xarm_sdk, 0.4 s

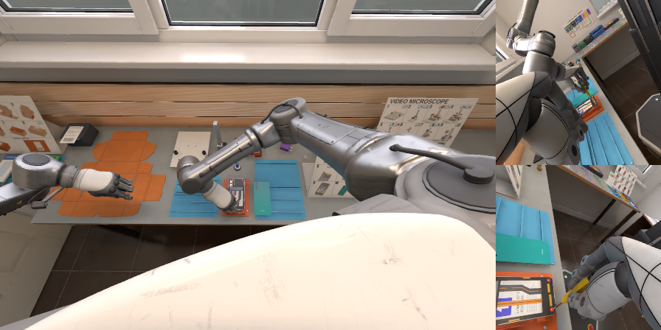R 363 -12 123, 0 -2 -100, -79 -61 1, 4, tips 17 42 133, 26 62 135, 7 62 135, -11 36 73. L 452 302 240, -9 -29 -95, 30 91 -30, 0, tips 23 -48 87, 19 -50 134, 6 -47 80, -11 -44 71. Base. Head -18 60. Camera 119 -17 837, 47 -16 -87, -31 -95 0
right.set_servo_cartesian([362.8, -11.7, 123.1, 179.3, -1.0, -52.5])
right.set_gripper_position(31)
right.move_thumb(17.3, 42.4, 132.6)
right.move_index(25.6, 62.2, 134.8)
right.move_middle(6.9, 62.4, 134.5)
right.move_ring(-10.5, 35.7, 72.8)
left.set_servo_cartesian([451.8, 302.1, 240.0, -162.6, 0.1, 161.9])
left.set_gripper_position(0)
left.move_thumb(22.5, -47.8, 86.5)
left.move_index(18.8, -50.4, 134.1)
left.move_middle(6.2, -46.7, 79.9)
left.move_ring(-10.7, -43.5, 71.1)
base.move(0.0, 0.0, 0.0)
head.move(-18.1, 59.9)

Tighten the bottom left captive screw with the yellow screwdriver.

right.set_servo_cartesian([362.3, -12.7, 124.0, 178.9, -1.5, -15.8])
right.set_gripper_position(0)
right.move_thumb(20.8, 60.6, 125.3)
right.move_index(23.9, 52.4, 131.5)
right.move_middle(6.4, 52.6, 129.9)
left.move_thumb(23.0, -47.8, 86.6)
left.move_index(17.6, -51.3, 134.4)
left.move_middle(6.2, -46.7, 79.8)
left.move_ring(-10.6, -43.5, 71.0)
head.move(-17.9, 59.9)
